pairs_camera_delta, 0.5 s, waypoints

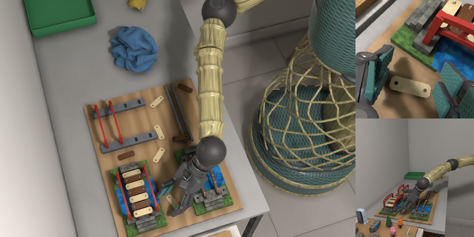R -20 259 1523, -51 71 48, -62 -69 37, 65. Camera 2299, 2 -48 -88

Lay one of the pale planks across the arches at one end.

position x=+0 y=+0 z=+0 grip=-18
